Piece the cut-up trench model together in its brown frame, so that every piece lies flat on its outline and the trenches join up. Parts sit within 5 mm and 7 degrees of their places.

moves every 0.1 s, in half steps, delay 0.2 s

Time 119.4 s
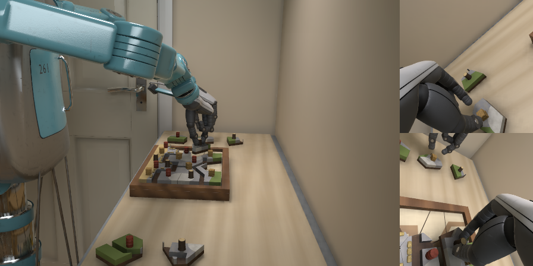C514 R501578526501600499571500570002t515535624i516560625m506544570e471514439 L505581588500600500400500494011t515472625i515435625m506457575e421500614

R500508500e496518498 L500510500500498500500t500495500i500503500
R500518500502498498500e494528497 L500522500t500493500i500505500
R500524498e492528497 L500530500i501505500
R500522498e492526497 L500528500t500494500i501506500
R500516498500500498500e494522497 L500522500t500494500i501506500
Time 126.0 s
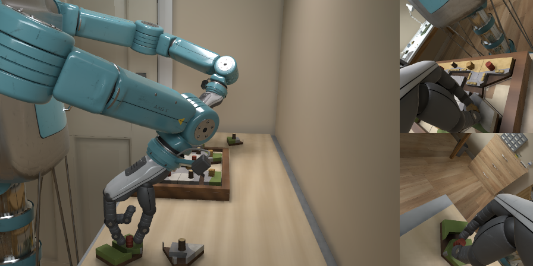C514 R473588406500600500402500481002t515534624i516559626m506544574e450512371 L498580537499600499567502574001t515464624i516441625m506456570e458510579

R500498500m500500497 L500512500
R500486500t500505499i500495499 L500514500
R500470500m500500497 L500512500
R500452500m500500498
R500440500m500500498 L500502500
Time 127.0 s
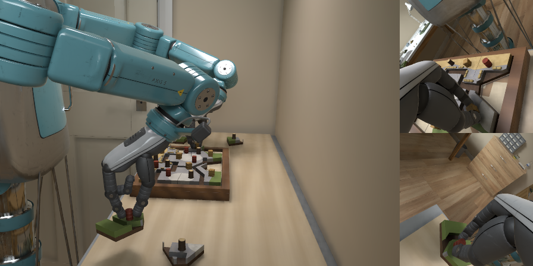C514 R473575406500600500402500481002t515534624i516558626m507544569e449507369 L498583537499600499567502574001t515464624i516441625m506456570e458512578

hold
R503492508500504502500 L500502500t500498500i500501500
R506482519500512502500 Lt500499500i500501500
R513478547500526500500e520492518 Lt500501500i500499500
R520478572500540500500e529494529 L500500500t500502500i500498500
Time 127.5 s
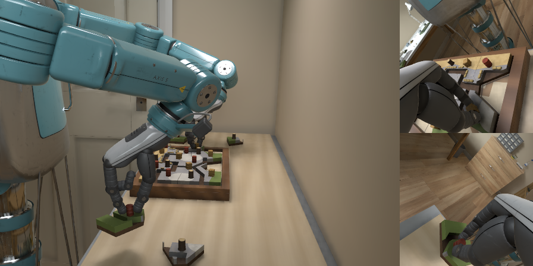C514 R473573408499600500401499485002t515534624i516558626m507544569e450507369 L498583537499600499567502574002t515465625i516440625m506456570e458512578

R527486592500550502500e535504538 L500492500t500503500i500497500
R528496602502556502500e533512541 L500478500t500503500i499496500e501482506
R528500605502558502500e531514541 L500460500t500505500m500500501e501472512
R530500605502558502500e527512539 L498450504i499497500m500500502e498470516
R530500605502558502500e525512539 L494466519500496500500i500498500
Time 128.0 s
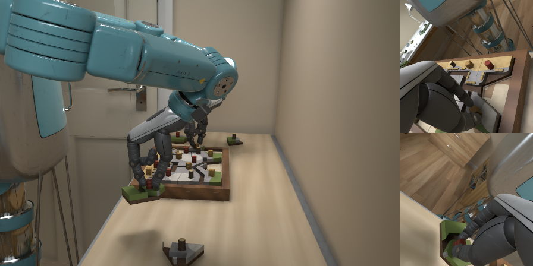C514 R480570432498600501405498530001t515534624i516558626m507544569e458508379 L498579537499600499567501574007t515469625i515437625m506456570e458508579

R530500605502558500500e520510536 L488484538500490500500m500500502
R528500605502558500500e518510534 L479498565500480500500m500500502
R528500605504560500500e516510532 L472500588500474500500
R528500607504560500500e516508534 L467500600500470500500m500500502
R530500605504558500500e516506536 L465500603500468500500
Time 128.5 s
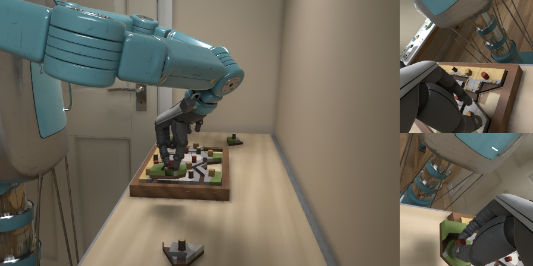C514 R488570460498600503433497575001t515534624i516558626m507544569e464510389 L494574550499600499557501582011t515471624i515435625m506456573e450505592

R530500605502558498500e517502540 L466500605500468500500
R530500605502558498500e519496546 L468502604500470500500
R528500605504558498500e520490550 L469510598502472500500
R530500605504560498500 L470522590502472500500
R530500605504560498500 L477532567502480500500
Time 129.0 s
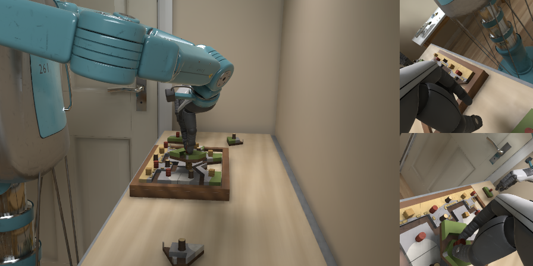C514 R496570488500600505481495598001t515534624i516558626m507544569e469510402 L486575578500600499531501595011t515471624i515435625m506456574e432503608

R530500605504558498500 L487536542500488500500
R530500605502558498500 L496524519500494500500
R530500605502558496500 L499508506
R528500603502558496500 L500500500
R528504600502554496500
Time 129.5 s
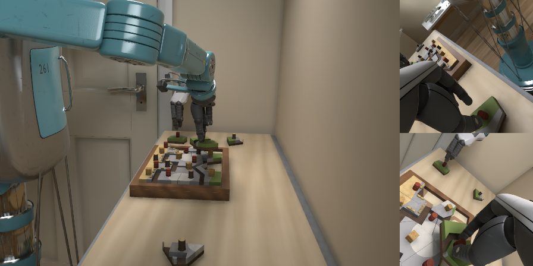C514 R504570516503600505534494594001t515534624i516558626m507544569e474505424 L482581588500600500520500598011t515471624i515435625m506456574e427505611

R523520580502544496500e478538589
R516532554502530496500e475558565
R509534525502516496500e480550535
R505526507500506496500e487532514
R502514500500502498500
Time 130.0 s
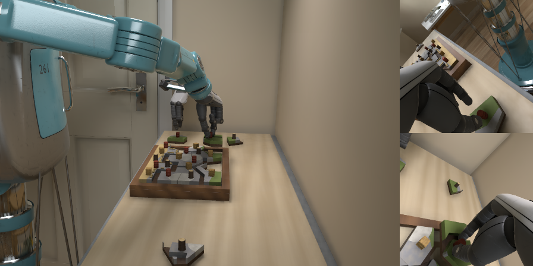C514 R509575534506600505563493577001t515534624i516558626m507544569e469514445 L482581588500600500521500598011t515471624i515435625m506456574e427505611

hold
hold
hold
R500504500500500498500 L500504500
R500508500e496516498 L500510500t500497500i500502500
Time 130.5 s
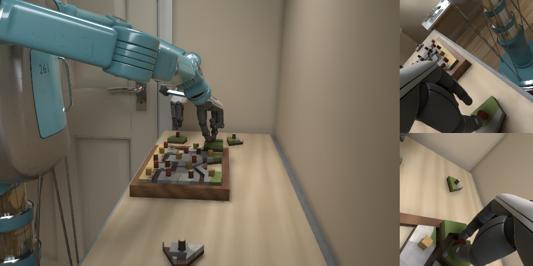C514 R509577534507600505564492576001t515534624i516558626m507544569e468516445 L482581588500600500521500598011t515471624i515435625m506456574e427505611

R498512500502500498500e494522499 L500522500t500495500i500504500
R500512498502500496500e494520497 L500530500t500495500i500504500
R498508498e496516496 L500528500t500495500i500505500
R496504496e497514494 L498522502t500495500i500505500
R496500496e500508496 L498512502t500495500i500505500
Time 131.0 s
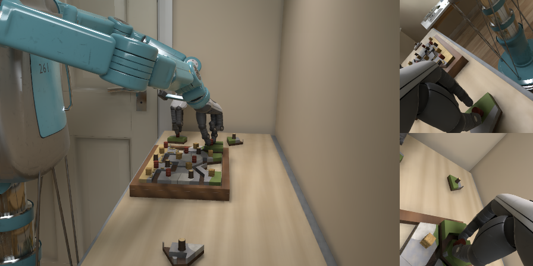C514 R509580534509599505564490576001t515534624i516558626m507544569e467520445 L482586588500600500521500598004t515466625i515439625m506456574e428508609

R496500498 L500504500t500499499i500502499
R498504500 Lt501497499i501504499m500500498
R500506500 Lm500500497
R500510500 Li501503499
R500514500 L500496500i500503499m500500497
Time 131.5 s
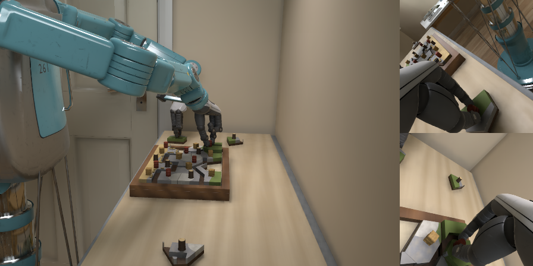C514 R508580534509599505564490576001t515534624i516558626m507544569e467521444 L482588588500600500521500598002t515465624i516441626m506456573e429508609

R500512502 L500480500
R500506502 L500462500
L500448500
R502500502 L498444500
L500456500
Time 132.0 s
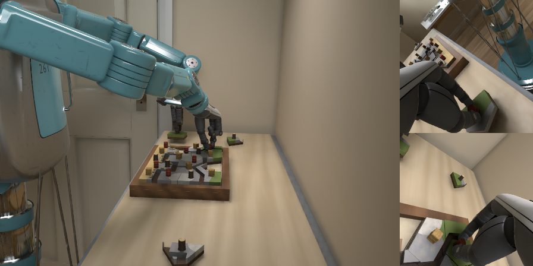C514 R508583534509599505564490576001t515534624i516558626m507544569e466523445 L482581588500600500521500598002t515465625i516441626m506456570e427505611

L500474502
L500490500
hold
hold
hold
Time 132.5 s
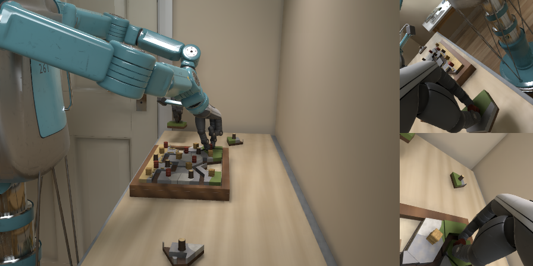C514 R508583534509599505564490576001t515534624i516558626m507544569e466523445 L482575588500600500521500598002t515465625i516441626m506456570e425503612

R500502500t500502500i500498499
Rt500501500i500499500
Rt500499500i500501500
R500500500t500498500i500502500 L502498498
R500486500t500497500i500502500 L503490492500494500500
R500470498t500497500i499503500 L507480477500488500500e494486505
R500458496t500494500i499507500m500500502 L516476450500474500500e493482505
R497458492t500497500 L525478421500458500500
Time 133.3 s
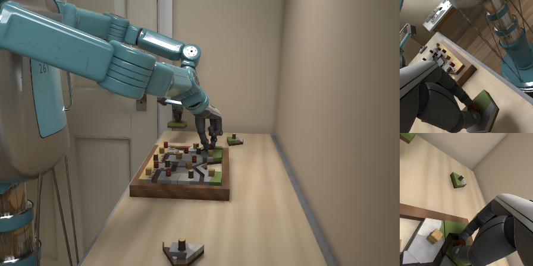C514 R508581534509599505564490576005t515532625i516560626m507544569e467521444 L483573587500600500518500598002t515465625i516441626m506456570e424502612

R497472470498498500500i500504500m500500502 L531486402500448500500
R496490444498496502500m500500502 L534496393500444500500
R494500416498496502500m500500502 L536500389500442498500
R490502398498496502500i500500499e512496394 L536500391498442498500e529484487
R488500397498494502500m500500502e506490397 L533500398498444498500
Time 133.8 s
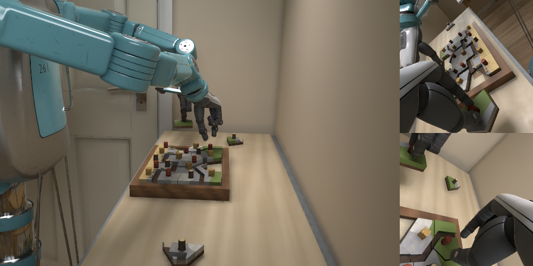C514 R507574526508600505562491578011t515528625i515566626m507544572e470519431 L490570564499600501476499597002t515465625i516441626m506456570e425500612

R491500402498494504500e497490404 L529498406500450498500
R492500408e490492411 L526498412500454498500e549488468
R492502412498496502500e486490415 L526500414498454498500e548512466
R490502413498494502500 L526500412498454500500e550534460
R491500402498494502500 L529500406498450500500
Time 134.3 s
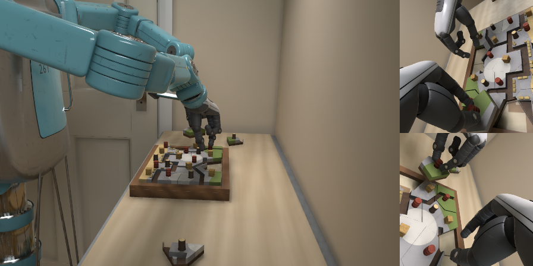C514 R505574499507600504560493580011t515528625i515566625m507544574e469517406 L498570538500600501435499576002t515465625i516441626m506456570e438496604

R490500392498494504500 L535500397500442498500
R489500387498494504500 L538498391500440496500
R489500387498494502500 L538498391500440496500
R489500387498494502500 L531510406500448498500
R489500387498494502500e447468426 L524524425500458500500e543526402
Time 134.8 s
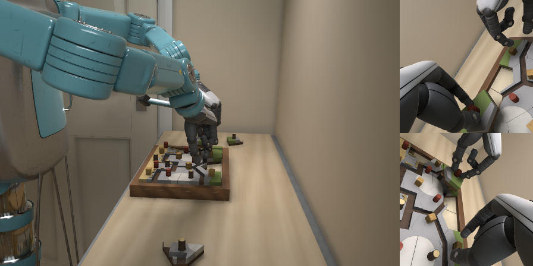C514 R502574472505600503555495583011t515528625i515566625m507544574e459512381 L506570512500600500407500537002t515465625i516441626m506456570e456506583

R489500389496494502500 L515532454500474500500
R489500389496494504500 L506532481500488498500
R489500389498494504500 L502524496
R489500387498494502500
R489502387496494502500
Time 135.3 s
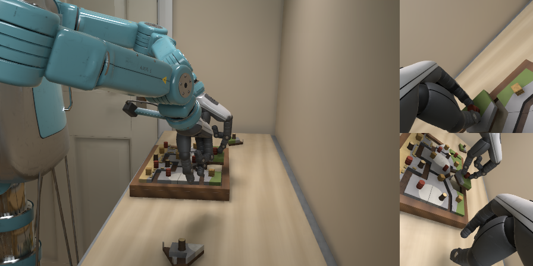C514 R498574442502600502551497586011t515528625i515566625m507544574e442506363 L511576498501600500401501510002t515465625i516441626m506456570e462512568

R489502387496494502500
R490514394498494502500
R491528404498494502500
R494534432
R498532462
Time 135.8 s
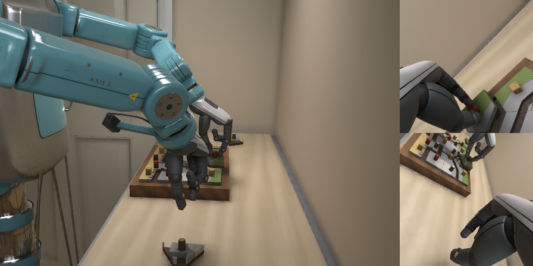C514 R495576412500600501546499589011t515528625i515566625m507544574e428504355 L511577498501600500401501511002t515465625i516441626m506456570e462512568

R498520486
hold
hold
hold
hold
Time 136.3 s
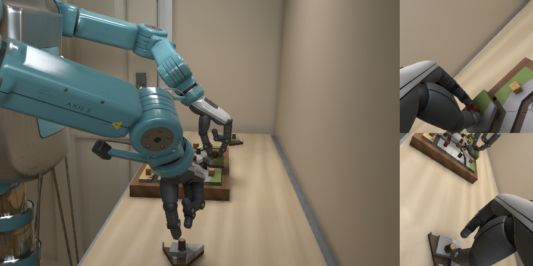C514 R495581405500600500545500589011t515528625i515566625m507544574e427505355 L511577498501600500401501511002t515465625i516441626m506456570e462512568

R500504500
R500510500t501504500i500498500 L500500498500500502500t499497499m500501499
R500522500500498500500t500506500i500496500 L498504498
R502530500 L500508498
R502528500t500506500i500496500 L500512498
R500522500t500505499i500496500 L500512498
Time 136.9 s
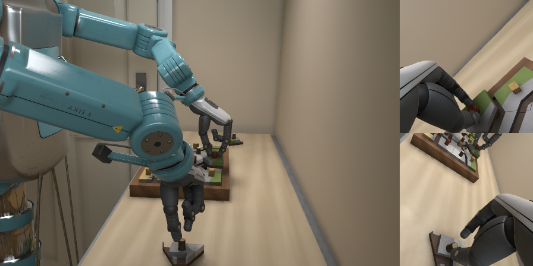C514 R495584405500600500545500589006t515532625i515563625m507544574e428507355 L510577497500600500401500511002t514465625i516441626m506456570e462513568

Rt500505499i500496500 L496510498
R500504500t500501500i500499500 L494504499
Rt501503499i501497499m500500498 L494500497
Rm500500497 L494500499
R500500500t501504499i501496499
